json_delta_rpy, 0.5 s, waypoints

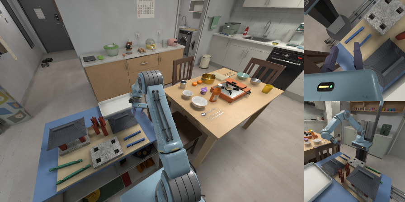R 536 -30 223, -59 48 -65, 58 81 6, 41. Base. Camera 13 141 808, 66 -39 -65, -51 -86 0

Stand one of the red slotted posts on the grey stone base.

{"arm": {"position": {"x": 88.7, "y": 148.3, "z": -44.2}, "rotation": {"roll": 0.3, "pitch": 2.8, "yaw": -33.8}}, "base": {"forward": 0.0, "left": 0.2, "turn_left": 0.0}}
